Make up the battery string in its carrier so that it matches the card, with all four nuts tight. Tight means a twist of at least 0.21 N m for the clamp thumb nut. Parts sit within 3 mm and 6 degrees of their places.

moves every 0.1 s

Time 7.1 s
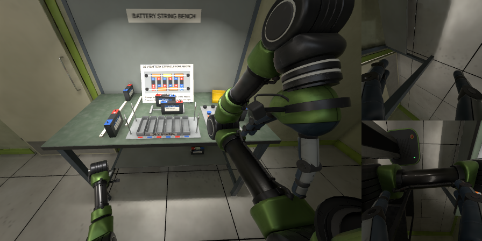C537 R549557292500600500486500599126t500425646i512574647m488574647e543580342 L382708349477588542509545411126t500575645i512426647m488426647e430660263 E491537

R501500499 L500499499t500499500i500501500m500501500
L499498491504498501500t500491500i500509500m500509500
L497497479510496503500t500488500i500512500m500512500
L496489463515490504500t500489500i500511500m500511500
R500499498 L494476451518484503500t500489500i500511500m500511500
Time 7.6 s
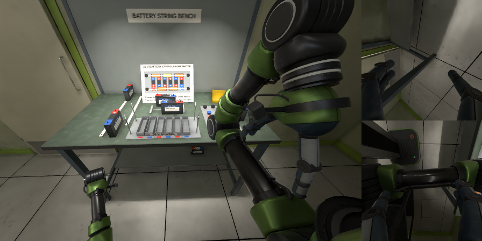C537 R549557292500600500486500599126t500425646i512574647m488574647e543580342 L381706341471581551514556418106t500562646i512439647m488439647e434663254 E491537

L493462446521480501500t500489500i500511500m500511500
L493453448526477501500t500489500i500511500m500511500
L494455457526478502500t500489500i500511500m500511500
L494463466523481502500t500489500i500511500m500511500
L495475478516487502500t500489500i500511500m500511500
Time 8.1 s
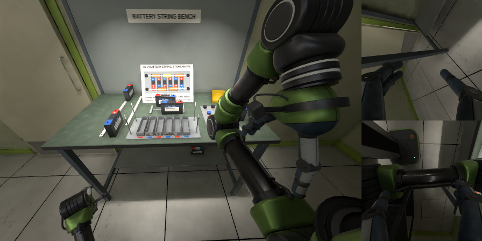C537 R549557293500600500486500599126t500425646i512574647m488574647e542580343 L377687321452560564534580451072t500545646i512456647m488456647e447666230 E491537

L496487489t500489500i500511500m500511500
Lt500489500i500512500m500512500
Lt500496499i500503499m500503499
Lt500485497i500512498m500512498
Lt500496499i500503499m500503499
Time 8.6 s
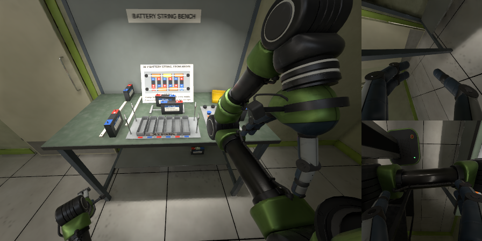C537 R549557293500600500486500599126t500425646i512574647m488574647e542580342 L377685320449556565535583456042t500529644i512470646m488470646e450666227 E491537

Lt500486497i500512498m500512498
R501498499 L501498499t500503501i500499501m500499501
R500495499e500496500 L501495499e500495500
R500491499e500492500 L500491499e500491500
R500487499e500488500 L500487499e500486500
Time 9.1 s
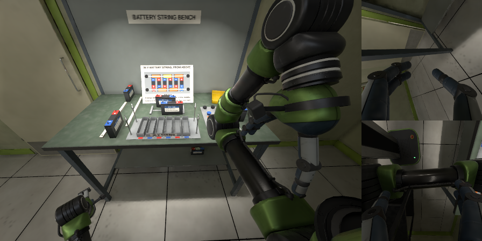C537 R549557293500600500486500599126t500425646i512574647m488574647e542580342 L377685320449556565535583456042t500530645i512471647m488471647e450667227 E491537

R501484499e500485500 L500484499e500483500
R501480499e500481500 L500479500e500480500
R501476499e500478500 L500476500e499477501
R500473498e500474500 L500472500e499476501
R500470498e500471500 L500469499e499475501
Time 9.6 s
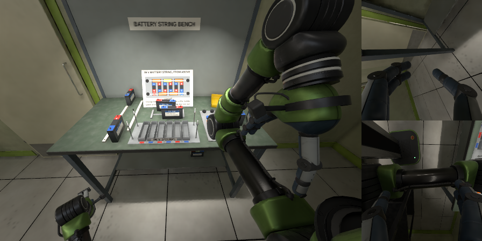C537 R549556293500600500486500599126t500425646i512574647m488574647e543581342 L377685320449556565535583456043t500531645i512471647m488471647e450667227 E491537

R500469498e500470500 L500469499e499475501
R500472499e500473500 L500472499e499475501
R500475499e500476500 L501475499e500475500
R501475499e500476500 L501474499e500475500
R501474499e500475500 L500474499e500475500
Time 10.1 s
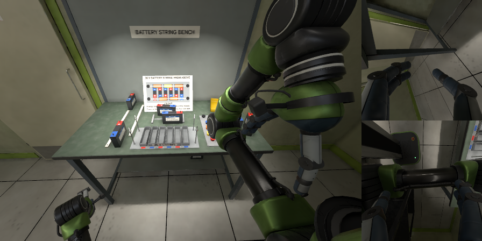C537 R549555292500600500486500599126t500425646i512574647m488574647e542578343 L377684320449556565535583456043t500531645i512471647m488471647e450666227 E491537

R501473499e500475500 L500473500e499475501
R500475499e500477500 L500475500e500475500
R500475499e500476500 L500474500e500475500
R500476499e500477500 L500475499e500475500
R501474499e500476500 L500474499e500475500
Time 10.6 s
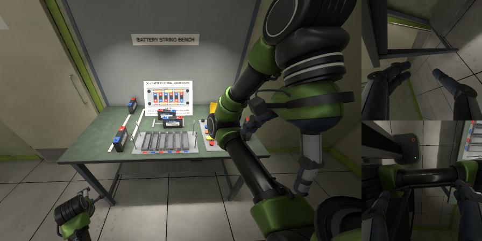C537 R549555293500600500486500599126t500425646i512574647m488574647e542579343 L377684320449556565535583456043t500531645i512471647m488471647e449667227 E491537

R501475498e500476500 L500475499e500475500
R501474498e500475500 L501473499e500475500
R500475498e500476500 L501474499e500475500
R500475499e500476500 L500474499e500475500
R500475499e500477500 L500476499e500475500
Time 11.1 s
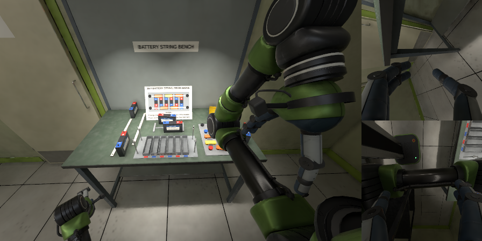C537 R549555292500600500486500599126t500425646i512574647m488574647e543579343 L377683320449556565535583456043t500531645i512471647m488471647e449667227 E491537

R500474499e500475500 L500474499e500475501
R500474499e500475500 L500474499e500475500
R501475499e500476500 L500474499e500475500
R501476499e500477500 L500475500e500475500
R501475498e500476500 L501474500e500475500
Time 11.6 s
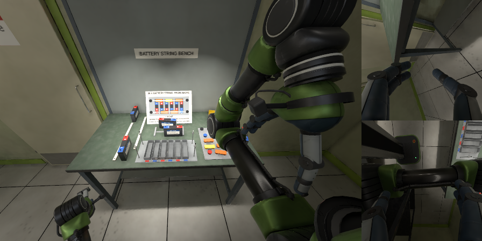C537 R549555293500600500486500599126t500425646i512574647m488574647e543580343 L377684320449556565535583456043t500531645i512471647m488471647e450667227 E491537

R500475498e500476500 L501475499e500475500
R500474498e500475500 L500474499e500475500
R500473499e500475500 L500473499e500475501
R501474499e500476500 L500474499e500475501
R501475499e500476500 L500475499e500475500
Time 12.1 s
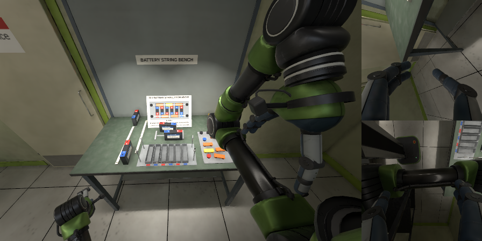C537 R549555292500600500486500599126t500425646i512574647m488574647e543579343 L377684320449556565535583456043t500531645i512470647m488470647e449667227 E491537

R501475499e500477500 L500475499e500475500
R500475499e500476500 L500474499e500475500
R500474498e500475500 L501473499e500475500
R500474498e500475500 L501473499e499475501
R501475498e500476500 L500475499e500475500
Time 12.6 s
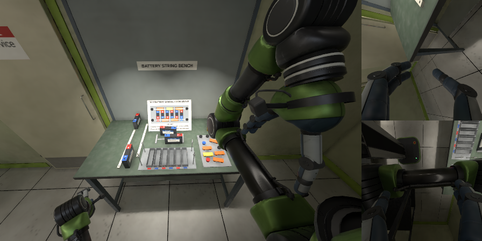C537 R549555292500600500486500599126t500425646i512574647m488574647e542579342 L377683320449556565535583456043t500531645i512470647m488470647e450667227 E491537

R501475499e500477500 L500475499e500475500
R501475499e500476500 L500475499e500475500
R500474499e500476500 L501474499e500475501
R500474498e500476500 L500474499e499475501
R500476498e500477500 L500475499e500475500
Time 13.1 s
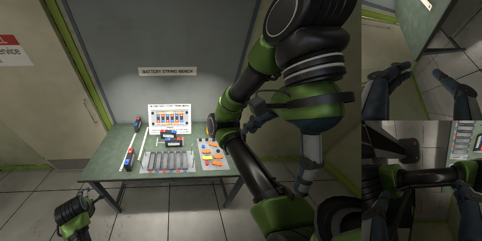C537 R549555292500600500486500599126t500425646i512574647m488574647e542578342 L377684320449556565535583456043t500531645i512470647m488470647e450666227 E491537

R501479498e500480500 L500478499e500475500
R501482499e500484499 L501482499e501476499
R501486499e500487500 L501486499e501482499
R500490499 L500490499e500488500
L500494499
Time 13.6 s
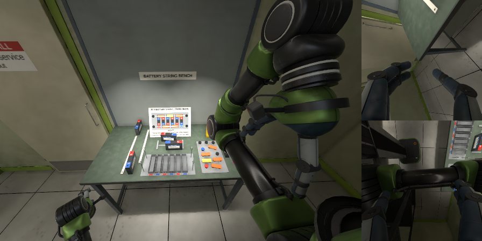C537 R549557293500600500486500599126t500425646i512574647m488574647e542581342 L377686320449556565535583456043t500531645i512470647m488470647e450666226 E491537

R500497498
hold
hold
hold
R501498499 L500498499
R501494499e500496500 L500494499e499495501
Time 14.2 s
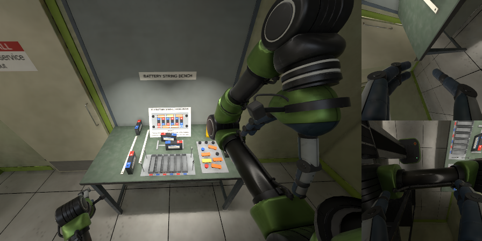C537 R549557292500600500486500599126t500425646i512574647m488574647e542580342 L377685320449556565535583456043t500531645i512470647m488470647e450666226 E491537

R501488499e500489500 L500487499e499488501
R500479498e500481500 L501479499e499480501
R500472498e500474500 L501472499e499476501
R500468498e500469500 L501468499e498475502
R501470498e500472500 L500469499e498475502
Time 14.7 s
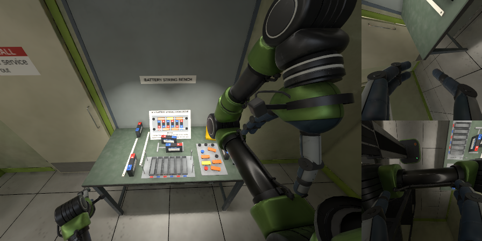C537 R549555292500600500486500599126t500425646i512574647m488574647e542580342 L377684320449556565535583456043t500531645i512470647m488470647e450667227 E491537

R501474498e500475500 L500473499e499475501
R501475499e500476500 L500474499e499475501
R500476499e500477500 L500476499e500475500
R500475499e500476500 L500475499e500475500
R500474498e500476500 L501475499e500475500
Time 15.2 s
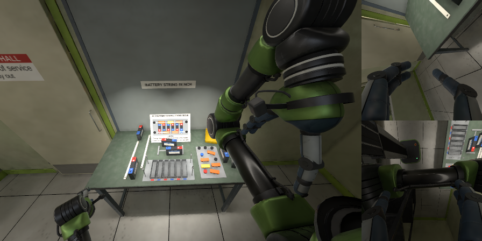C537 R549555292500600500486500599126t500425646i512574647m488574647e542580342 L377684320449556565535583456043t500531645i512470647m488470647e450667227 E491537

R501476498e500477500 L501475499e500475500
R501481498e500482499 L501480499e501475499
R501489498 L500488499e501483499
hold
hold
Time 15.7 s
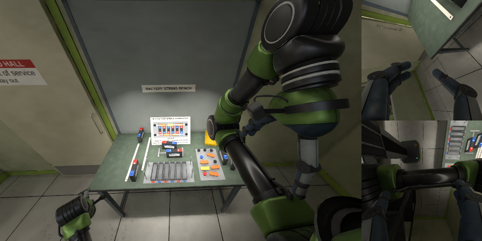C537 R549557292500600500486500599126t500425646i512574647m488574647e542580342 L377686320449556565535583456043t500531645i512470647m488470647e450666227 E491537

hold
hold
hold
R503495506490502499500t500502500i500498500m500498500
R506490514479504498500t500511500i500489500m500489500
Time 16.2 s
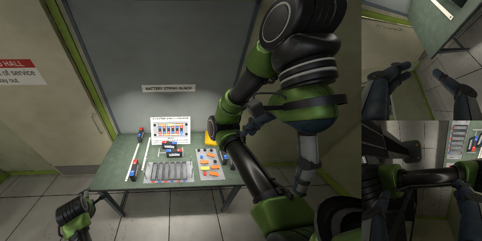C537 R549556294501600493487507599126t500427646i512572647m488572647e543581343 L377685320449556565535583456043t500531645i512470647m488470647e450666227 E491537

R510486526463507497500t500512500i500488500m500488500
R515484534453509497500t500511499i500489499m500489499
R519486540446511498500t500510499i500490499m500490499
R522487541444511499500t500511500i500489500m500489500
R525489541443510501500t500512500i500488500m500488500
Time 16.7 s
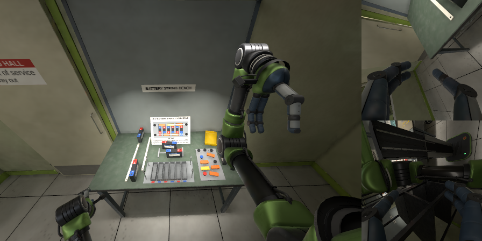C537 R556549308497567426501574567090t500446645i512553647m488553647e556604337 L377685319449556565535583455043t500531645i512470647m488470647e450666226 E491537

R527490542443510503500t500512500i500488500m500488500
R529492545443509505500t500512500i500488500m500488500
R532493550444509507500t500512500i500488500m500488500
R536497556444509509500t500512500i500488500m500488500
R540502561444509510500t500503500i500498500m500498500
